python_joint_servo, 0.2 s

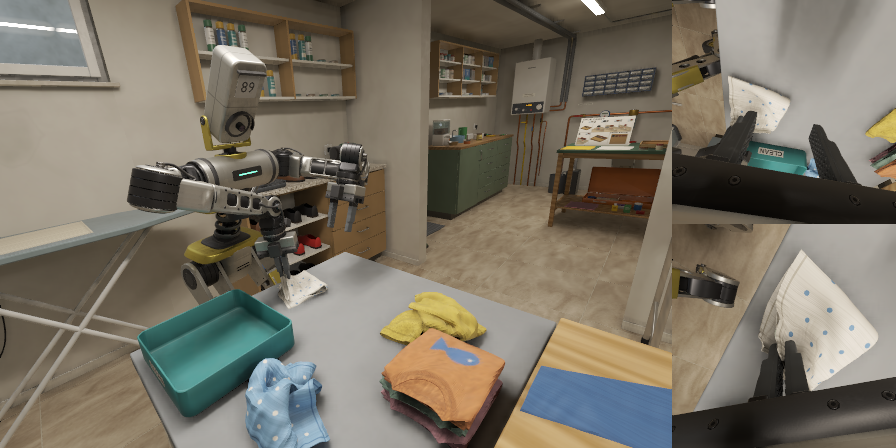R joints 101 35 -117 130 78 -66 152, 322 -97 48, 9 6 -99, 83 55 11, 5. L joints 77 28 -64 98 91 -94 -32, 433 37 171, -6 -34 -94, 98 -18 0, 60. Torso joints 338. Base. Camera 926 -660 460, -56 77 -31, 82 56 -7
right.servo_j([1.763, 0.610, -2.035, 2.262, 1.364, -1.147, 2.656])
right.gripper.move(0.005)
left.servo_j([1.336, 0.486, -1.113, 1.711, 1.597, -1.643, -0.560])
left.gripper.move(0.060)
torso.move(0.338)
base.move(0.000, 0.000, 0.000)

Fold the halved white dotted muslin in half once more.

right.servo_j([1.755, 0.614, -2.041, 2.270, 1.339, -1.142, 2.668])
right.gripper.move(0.007)
